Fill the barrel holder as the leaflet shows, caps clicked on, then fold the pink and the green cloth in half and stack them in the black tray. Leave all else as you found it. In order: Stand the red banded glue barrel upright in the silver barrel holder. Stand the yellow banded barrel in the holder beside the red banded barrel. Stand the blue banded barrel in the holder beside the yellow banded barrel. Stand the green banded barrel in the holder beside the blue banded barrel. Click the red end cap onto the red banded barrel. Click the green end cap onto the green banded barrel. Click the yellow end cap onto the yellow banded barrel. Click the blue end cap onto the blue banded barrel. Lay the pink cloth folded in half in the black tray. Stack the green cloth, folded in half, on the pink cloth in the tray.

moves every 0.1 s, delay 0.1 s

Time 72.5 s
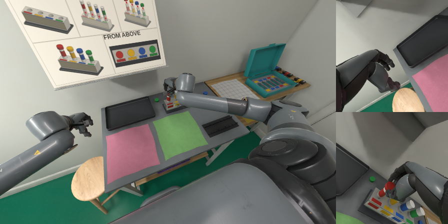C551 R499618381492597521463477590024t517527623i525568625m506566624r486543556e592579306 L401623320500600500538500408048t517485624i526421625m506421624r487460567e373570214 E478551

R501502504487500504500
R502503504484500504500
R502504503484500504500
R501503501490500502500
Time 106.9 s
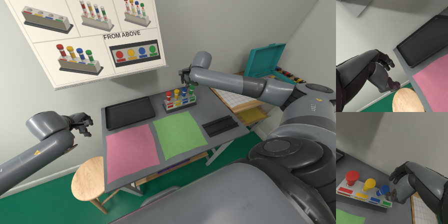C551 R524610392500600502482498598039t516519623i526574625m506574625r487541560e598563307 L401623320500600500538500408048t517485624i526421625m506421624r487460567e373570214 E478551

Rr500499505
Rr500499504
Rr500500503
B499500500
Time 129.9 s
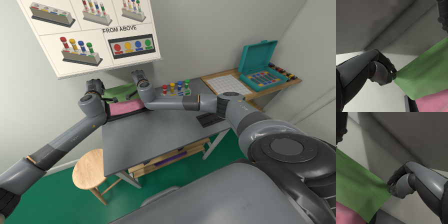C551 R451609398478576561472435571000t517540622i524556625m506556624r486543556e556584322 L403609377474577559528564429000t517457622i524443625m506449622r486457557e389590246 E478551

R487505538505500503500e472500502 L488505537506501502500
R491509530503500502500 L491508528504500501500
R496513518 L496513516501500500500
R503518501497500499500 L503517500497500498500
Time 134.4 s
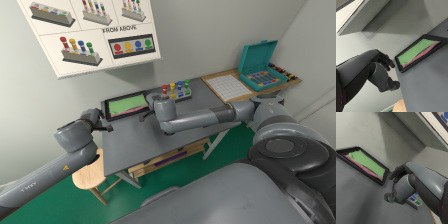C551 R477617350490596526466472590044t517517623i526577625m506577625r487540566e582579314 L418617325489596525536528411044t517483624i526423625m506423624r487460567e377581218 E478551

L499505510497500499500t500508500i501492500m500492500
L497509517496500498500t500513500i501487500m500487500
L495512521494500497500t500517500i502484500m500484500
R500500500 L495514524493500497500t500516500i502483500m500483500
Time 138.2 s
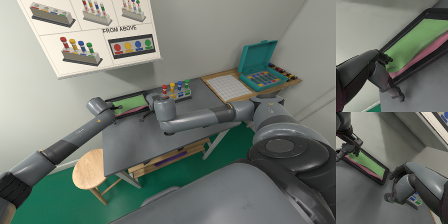C551 R477617350490596526466472590044t517517623i526577625m506577625r487540566e582579314 L410648360497600499538501407096t516513622i529395624m506391624r487460567e392590252 E478551

L500488500
L500484501
L500483501t500497501i500503501m500502500
L498488503500501500500t500492502i499508501m500507500
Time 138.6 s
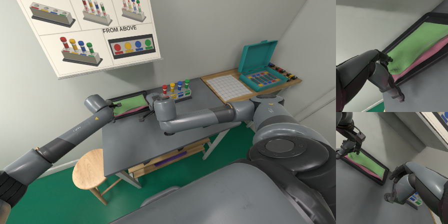C551 R477617350490596526466472590044t517517623i526577625m506577625r487540566e582579314 L410643360498600499538500407096t516513622i529396624m506395625r487460567e391588252 E478551

L496493505t500488501i499511500m500510499
L496497505500502500500t500489500i499509499m500511499
L498498504500504500500t500489500i500505498m500511500
L498499503500504500500t500488500i499506499m500512500
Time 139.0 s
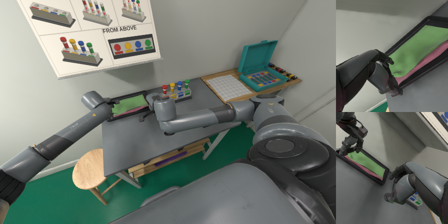C551 R477617350490596526466472590044t517517623i526577625m506577625r487540566e582579314 L409640362498600499535500406075t517500623i528409625m506407624r487460567e391586253 E478551

L498500502500504500500t500487500i499511500m500512500
L498500502500504499500t500489500i499512500m500512500
L498500502500504499500t500490500i499512500m500512500
L498500502500504500500t500495500i499507500m500503500
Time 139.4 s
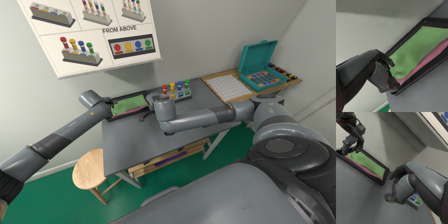C551 R477617350490596526466472590044t517517623i526577625m506577625r487540566e582579314 L408640363498600499529500404048t517486624i527420625m506422625r487460567e390585253 E478551

L498500502500504500500t501494499m500503499r500500499
L498500502500504500500t500501500i500502500m500502500r500500499
L499500502500504500500t500497500i500503500m500504500r500499500
L499501502500504500500t500496500m500502500r500500501
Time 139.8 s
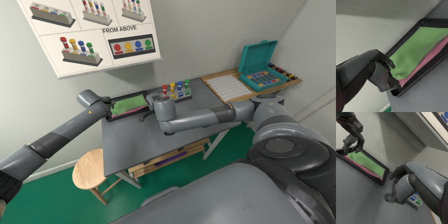C551 R477617350490596526466472590044t517517623i526577625m506577625r487540566e582579314 L407640364498600499523500403038t517481623i526426625m506427624r487460566e390584253 E478551

L498500502500504499500t501482497i499509499m500507498r500500498
L498500502500504499500t499500500i500501500m500500501r500501500
L498500502501504500500t500492498i500505499m500505499r500500499
L499500502500504500500t500507501i500497500m500498501r500500501
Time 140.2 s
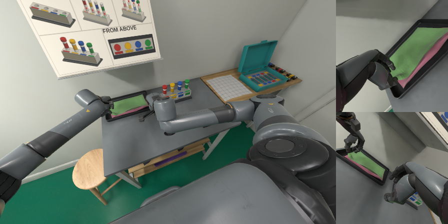C551 R477617350490596526466472590044t517517623i526577625m506577625r487540566e582579314 L407640365499600499517499402025t517472623i525431624m506430624r487460566e390583254 E478551

L498500502500504500500t500505501
L498500502500504500500
L498500502500504500500
L499500502500504499500
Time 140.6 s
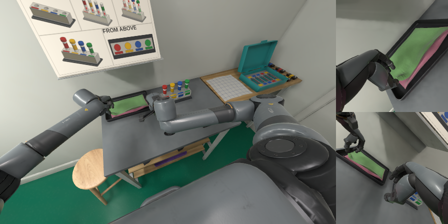C551 R477617350490596526466472590044t517517623i526577625m506577625r487540566e582579314 L406640366498600499511500401031t517477623i526430624m506429624r487460566e389583254 E478551

L499500501500503500500
L499500501
hold
hold
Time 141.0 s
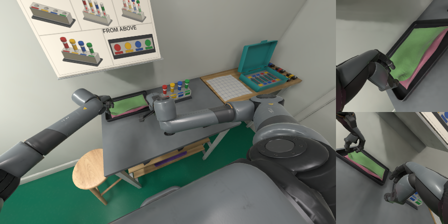C551 R477617350490596526466472590044t517517623i526577625m506577625r487540566e582579314 L406640367499600499508499400032t517477623i526429624m506429625r487460566e389582255 E478551

hold
L501502498500503500500t500496500i500503500m500504500
L501504497500506500500
L500505497500506500500t500499500i500501500m500501500
L500505497500506500500t500496499i500501500m500501499
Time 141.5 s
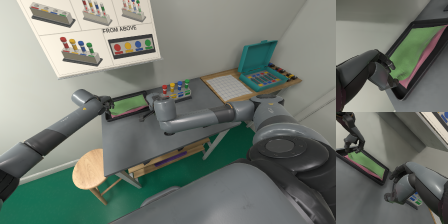C551 R477617350490596526466472590044t517517623i526577625m506577625r487540566e582579314 L406641366498600499503500400027t517475624i525432624m506432625r487460566e389582254 E478551

L501507497500506500500t500499500m500501500
L501509497500504500500t500498500
L501509499500502499500t501494499i500502500m500503500r500500498
L500509500t501488497i500505499m500506498r500500497
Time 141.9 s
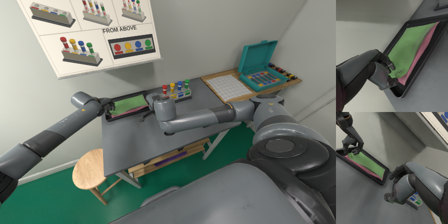C551 R477617350490596526466472590044t517517623i526577625m506577625r487540566e582579314 L406644365498600500495500400024t517473623i525432624m506433624r487460566e389582253 E478551

Lt500501500i500499500m500501500r500500501
L500502499i500499501m500498501
Lm500496501
Lt500499501i500504500m500504500
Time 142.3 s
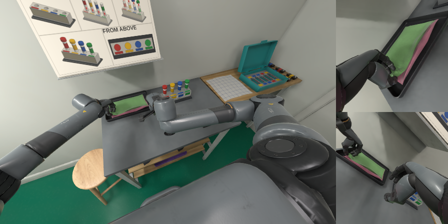C551 R477617350490596526466472590044t517517623i526577625m506577625r487540566e582579314 L406647365499600499495499400019t517469623i525433624m506436624r487460566e389583253 E478551

Li499506500m500505500
L500500501t500496500i499506500
Lt500496500i500505500m500505500
L500500500t500496500i499506500m500505500
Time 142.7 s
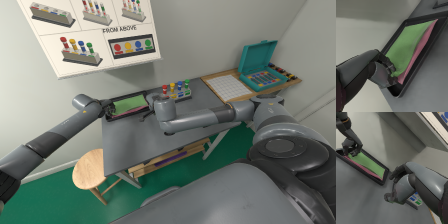C551 R477617350490596526466472590044t517517623i526577625m506577625r487540566e582579314 L406647365499600500495500400014t517469623i525438625m506439624r487460567e389583253 E478551

Lt500496500i499506500m500505500
Lt500496500i499506500m500505500
Lt500496500i499507499m500505500
Lt500495500i499507499m500505500
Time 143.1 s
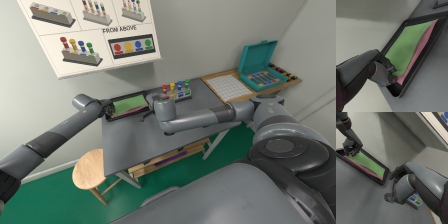C551 R477617350490596526466472590044t517517623i526577625m506577625r487540566e582579314 L406647365499600500495500400004t517465624i524444625m506445625r487460567e389583254 E478551

Lt500495500i499507499m500505500
Lt500494500m500505500
Lt500494499i500504499m500502499
Lt501487496i499507497m500505497r500500498
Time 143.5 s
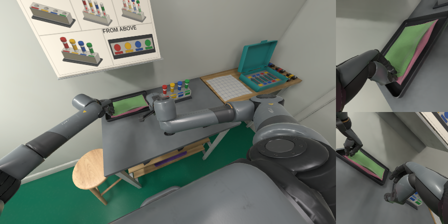C551 R477617350490596526466472590044t517517623i526577625m506577625r487540566e582579314 L406647365499600500495500400000t517465625i524449625m506450625r487460567e389583254 E478551

Lt502481494i499510497m500508496r500500497
Lt502481494i499511496
L500500500r500500497
Lr500500497
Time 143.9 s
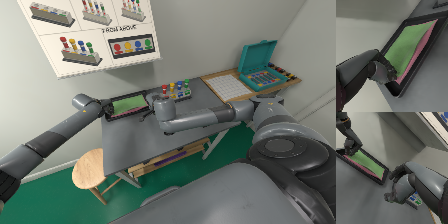C551 R477617350490596526466472590044t517517623i526577625m506577625r487540566e582579314 L406647365499600500495500400000t516462625i524448625m506456622r487460564e389583254 E478551

Lr500500497
Lr500500497
Lr500500497
hold
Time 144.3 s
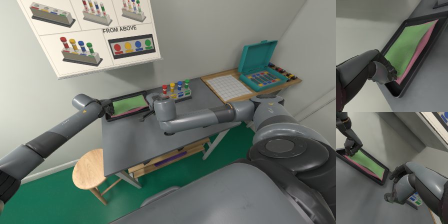C551 R477617350490596526466472590044t517517623i526577625m506577625r487540566e582579314 L406647365499600500495499400000t516462625i524448625m506456623r487460561e389583254 E478551

Lr500499498
L500500500500499500500r500499498
L500499499500498500500
L501498498500497500500r500499499
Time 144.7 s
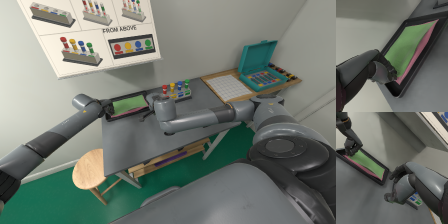C551 R477617350490596526466472590044t517517623i526577625m506577625r487540566e582579314 L406647365499600500495500400000t516462625i524448625m506456623r487459558e389583253 E478551

L501498498500496500500
L500498499500496500500r500499499e498498499
L500499499500496501500
L501498499500496501500
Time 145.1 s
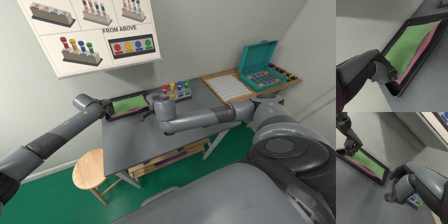C551 R477617350490596526466472590044t517517623i526577625m506577625r487540566e582579314 L406646364499600499501499400000t516462625i524448625m506456623r487458557e389583253 E478551

L502499498500496500500
L501498498500496500500
L500499498500496500500
L500499498500497500500
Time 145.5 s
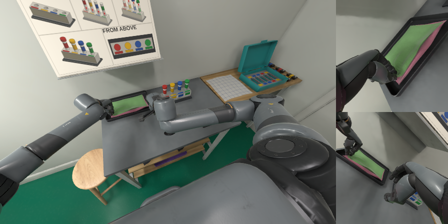C551 R477617350490596526466472590044t517517623i526577625m506577625r487540566e582579314 L407645364498600499507500400000t516462625i524448625m506456623r486458556e389584252 E478551

L501499498500497500500
L501499498500496500500
L501499498500496500500
L501499499500497500500
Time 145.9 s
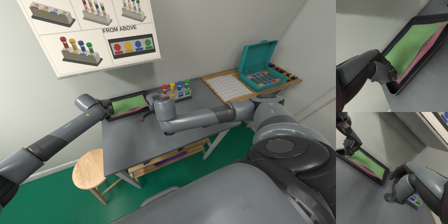C551 R477617350490596526466472590044t517517623i526577625m506577625r487540566e582579314 L407645363499600499512500401000t516462625i524448625m506456623r486458556e389585252 E478551

L501499499500497500500t502483494
L501500498500497500500
L501499498500497500500
L500499498500496500500
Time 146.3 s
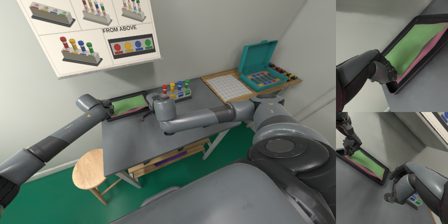C551 R477617350490596526466472590044t517517623i526577625m506577625r487540566e582579314 L407644362499600500517500402000t516462625i524448625m506456623r486458556e389585251 E478551

L500500498500496500500
L501500498500497500500
L501499498500497500500
L501499498500496500500
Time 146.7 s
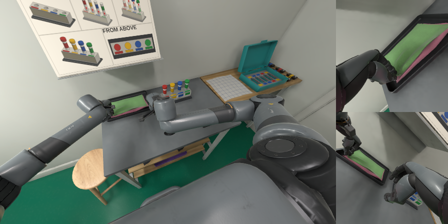C551 R477617350490596526466472590044t517517623i526577625m506577625r487540566e582579314 L407644361499600500522500403000t516462625i524448625m506456623r486458556e389586251 E478551

L501499498500496500500
hold
hold
hold
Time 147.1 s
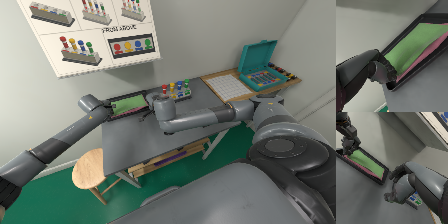C551 R477617350490596526466472590044t517517623i526577625m506577625r487540566e582579314 L408644361499600500527500404000t516462625i524448625m506456623r486458556e389587250 E478551

L501499498500498500500t504475490i499516494m500506497r500500501
L501498496500496500500t505466483i498521491m500510493
L501498495t505465483m500511493
L502498495m500509493
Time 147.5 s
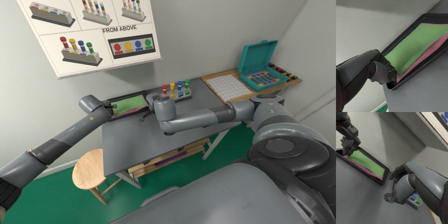C551 R477617350490596526466472590044t517517623i526577625m506577625r487540566e582579314 L408643360499600500530500405000t516461624i524448625m506457622r486458557e389587250 E478551

L502499496t504476489i499513495m500502497r500501502
L501499497t502496497i500496500m500487502r500502506
L501498497t501511499i501487500m500480503r500502507
L502497496t501514500i501485499m500484502r500502507
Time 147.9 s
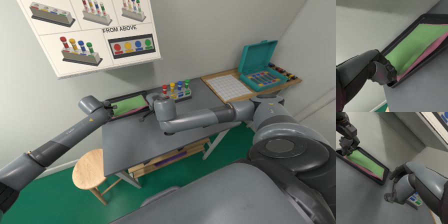C551 R477617350490596526466472590044t517517623i526577625m506577625r487540566e582579314 L409643358499600500531500405000t516460623i524445626m506451622r487459561e389587249 E478551

L502497495t500515501i501486499m500486502r500500505
L502497495t500506500i501494499
L503496494t500501500i500499500
L503494491t500501500i500501500m500498500
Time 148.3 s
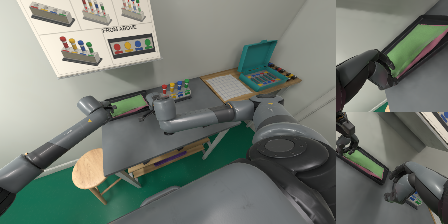C551 R477617350490596526466472590044t517517623i526577625m506577625r487540566e582579314 L410642356499600500530500405025t517474623i525431624m506433625r487460567e388587247 E478551

L504487485t500502500i500498500m500497499
L505480479501499500500i500498500
L507473470505498502500t500507500i501493500m500493500e484492474
L509469461509498504500t500508500i501492500m500492500
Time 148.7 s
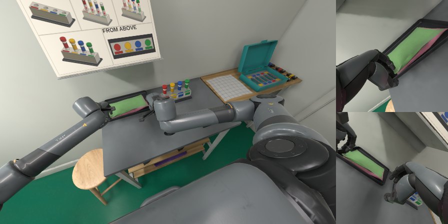C551 R477617350490596526466472590044t517517623i526577625m506577625r487540566e582579314 L412635349498600502532502405029t517476623i526430625m506430624r487460567e385586242 E478551

L510468457512497505500
L510470458513496504500i500497500m500497500
L508476465511497504500
L506482475509498503500
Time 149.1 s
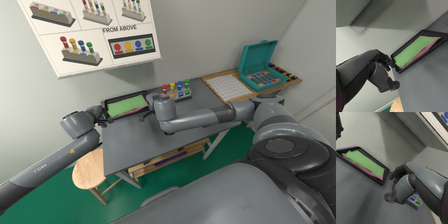C551 R477617350490596526466472590044t517517623i526577625m506577625r487540566e582579315 L416621331491598519535521409044t517483623i526423625m506423624r487460567e378584226 E478551

L504491487
L501498496
hold
hold
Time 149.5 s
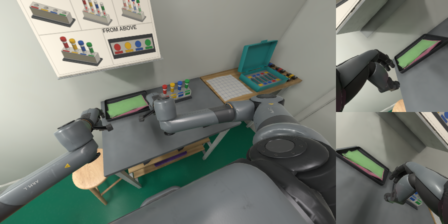C551 R477617350490596526466472590044t517517623i526577625m506577625r487540566e582579314 L417618326489596525536527411044t517483623i526423625m506423624r487460567e377583218 E478551

L500503505499500500500t500503500i500498500m500498500
L500506509497500499500t500508500i501492500m500492500
L499509513495500499500t500513500i501487500m500487500
L498512517494500498500t500517500i502484500m500483500e503501519
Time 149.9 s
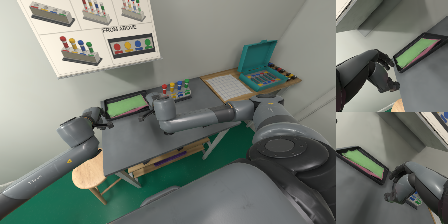C551 R477617350490596526466472590044t517517623i526577625m506577625r487540566e582579315 L417620329490597522536524410054t517488623i527418625m506418624r487460567e378584221 E478551

L499514520493500498500t500517500i502483500m500483500e505501523
L499514522493499498500t501517498i501485499m500483500
L499515522493499497500i501491499
L499515523493500497500i500496499
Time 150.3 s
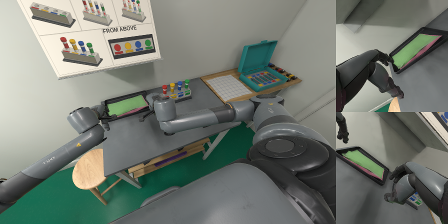C551 R477617350490596526466472590044t517517623i526577625m506577625r487540566e582579314 L416626338493599511537513408096t517509623i529396624m506396625r487460567e380585230 E478551

L499514522493500498500
L499514520494500498500
L499513517496500498500
L499512514497500499500
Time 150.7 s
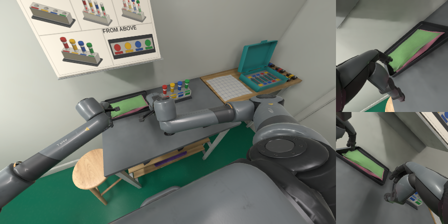C551 R477617350490596526466472590044t517517623i526577625m506577625r487540566e582579314 L416633347497600501538502407096t517513622i529394624m506393625r487460567e384587241 E478551

L498511512
L499512512
L499511512500500500500
L499511510
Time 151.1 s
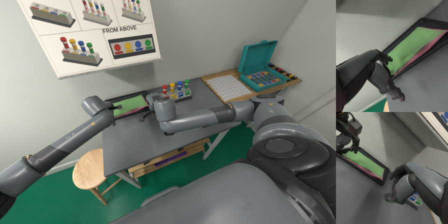C551 R477617350490596526466472590044t517517623i526577625m506577625r487540566e582579314 L415638352497600499538500407096t517513622i529394624m506393625r487460567e388588246 E478551

L499510508
L499509506
L500511503
L500514501e502502501
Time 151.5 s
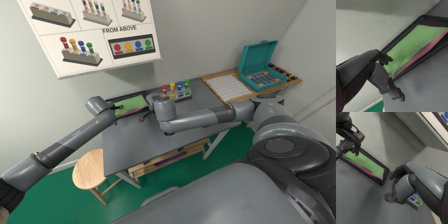C551 R477617350490596526466472590044t517517623i526577625m506577625r487540566e582579314 L415642356497600499538500407096t517513622i529394624m506393625r487460567e390589249 E478551

L500514500
L499510500
L499506502
L498503506
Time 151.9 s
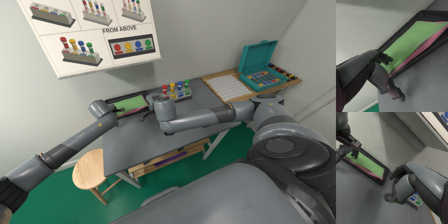C551 R477617350490596526466472590044t517517623i526577625m506577625r487540566e582579314 L415648356497600499538500407096t517513622i529394624m506393625r487460567e391591249 E478551

L497502508
L496502509
L496501510
L496501509m500499500
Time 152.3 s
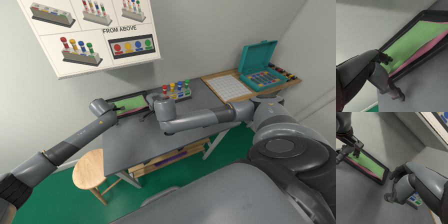C551 R477617350490596526466472590044t517517623i526577625m506577625r487540566e582579314 L413648360497600499538500407096t517513622i529394624m506393624r487460567e393591251 E478551

L498499505
L499497501
L500497500
hold
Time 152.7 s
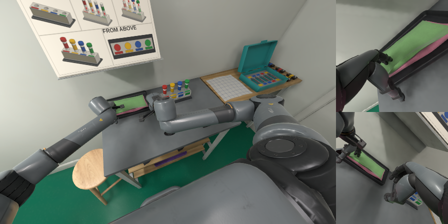C551 R477617350490596526466472590044t517517623i526577625m506577625r487540566e582579314 L413647361497600499538500407096t517513622i529394624m506393624r487460567e394590253 E478551

hold
hold
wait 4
L501500496
L503500493
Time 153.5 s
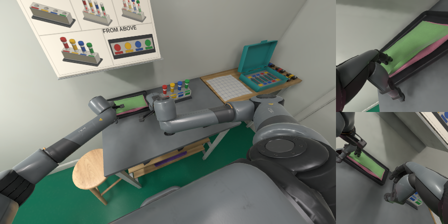C551 R477617350490596526466472590044t517517623i526577625m506577625r487540566e582579314 L413647361497600499538500407096t517513622i529394624m506393625r487460567e394590253 E478551

L503500492
L503499491
L503500491
L503500492
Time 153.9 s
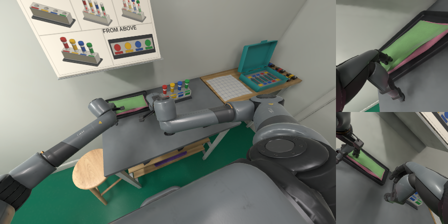C551 R477617350490596526466472590044t517517623i526577625m506577625r487540566e582579314 L414647357497600499538500407096t517513622i529394624m506393625r487460567e392591250 E478551

L503500492
L503500493
L502500495
hold
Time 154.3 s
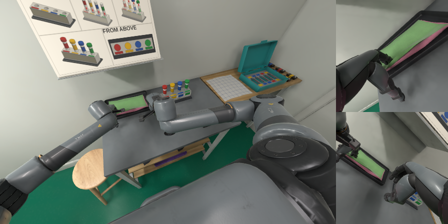C551 R477617350490596526466472590044t517517623i526577625m506577625r487540566e582579314 L415647354497600499538500407096t517513622i529394624m506393624r487460567e391591248 E478551

hold
hold
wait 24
L500493501
L499486502
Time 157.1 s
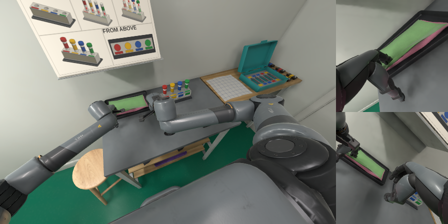C551 R477617350490596526466472590044t517517623i526577625m506577625r487540566e582579314 L415647354497600499538500407096t517513622i529394624m506393624r487460567e391591248 E478551

L499483503e495491504
L499485503t499491502i500502501m500503500
L499490503t499485502i499508501m500509500
L500496504t500483501i499511501m500512500
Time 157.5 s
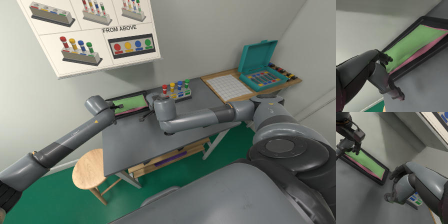C551 R477617350490596526466472590044t517517623i526577625m506577625r487540566e582579314 L415640355497600499538500407096t517508623i529396624m506394624r487460567e389588249 E478551

L500499504t500487500i499512500m500512500
L500499504t500489500i499511500m500512500
L500499505499500499500t500487500i499511500m500512500
L500499505t500484500i499512500m500512500
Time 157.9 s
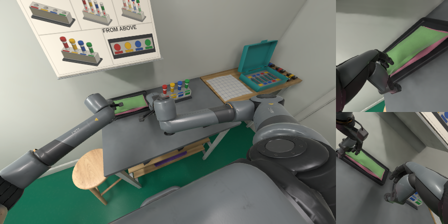C551 R477617350490596526466472590044t517517623i526577625m506577625r487540566e582579314 L415639357497600499538500407063t517491624i527411625m506410624r487460567e390588250 E478551

L500499505499500500500t500486500i499511500m500512500
L500499505499500500500t500490500i499511500m500512500
L500500505498500499500t500499500i499512500m500512500
L500500504t500498500i499506500m500507500
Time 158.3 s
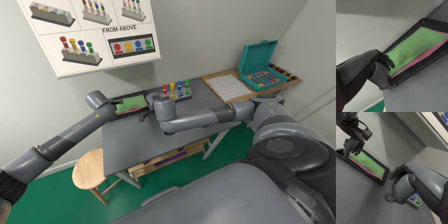C551 R477617350490596526466472590044t517517623i526577625m506577625r487540566e582579314 L415639359498600497537497407033t517475624i526426625m506426625r487460567e391587253 E478551

L500500504499500499500t500498500i499506500m500505500
L500500504499500499500t500497499i500503499m500501499r500500499
L499500504498500499500t501488497i499508498m500506498r500500497
L500500504t500499500i500502500m500501500r500500499
